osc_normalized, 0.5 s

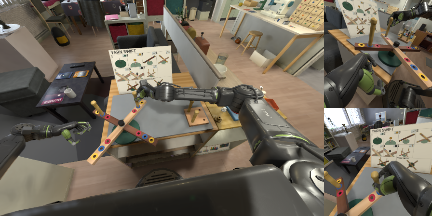R 524 70 174, 4 71 -70, 100 0 5, 3, tips 17 36 123, 15 62 125, 7 45 63, -10 43 57, -22 42 51. L 375 353 77, -43 -64 -64, -83 56 0, 29, tips 16 -16 107, 16 -77 107, 6 -43 74, -10 -40 66, -21 -39 59. Head -9 53. Camera 95 -9 624, 59 -9 -80, -15 -99 0

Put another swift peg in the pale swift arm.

[-0.002, -0.005, -0.087, 0.020, 0.007, 0.002, 1.00, 0.000, 0.000, 0.000, 0.001, -0.001, -0.006, -0.006, -0.001, -0.002, 0.000, 0.006, -0.002, 0.000, 0.000, 0.000, 0.000, 0.000, 0.000, 0.000, 0.000, 0.000, 0.39, 0.000, 0.000, 0.000, 0.000, 0.000, 0.000, 0.000, 0.000, 0.000, 0.000, 0.000, 0.000, 0.000, 0.000, 0.000, 0.000, 0.000]
